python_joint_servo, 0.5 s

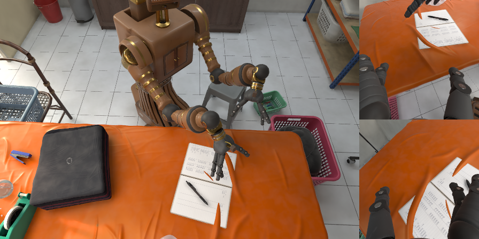R joints 59 2 78 2 -91 97, 816 -259 931, 72 -1 -69, -10 -99 -9, 126, tips 0 -76 145, 23 103 129, 0 74 146, -23 103 129. L joints 51 -13 87 33 -100 45, 703 -19 920, 39 -70 -59, -91 -39 -13, 126, tips 0 76 145, 23 -100 131, 0 -74 147, -23 -103 129. Torso joints 505. Camera 929 -683 1878, -39 36 -84, 68 74 0
right.servo_j([1.035, 0.043, 1.367, 0.028, -1.594, 1.694])
right.gripper.move(0.126)
right.move_thumb(0.000, -0.076, 0.145)
right.move_index(0.023, 0.103, 0.129)
right.move_middle(0.000, 0.074, 0.146)
right.move_ring(-0.023, 0.103, 0.129)
left.servo_j([0.896, -0.227, 1.519, 0.572, -1.749, 0.781])
left.gripper.move(0.126)
left.move_thumb(0.000, 0.076, 0.145)
left.move_index(0.023, -0.100, 0.131)
left.move_middle(0.000, -0.074, 0.147)
left.move_ring(-0.023, -0.103, 0.129)
torso.move(0.505)

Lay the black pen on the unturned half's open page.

finish()
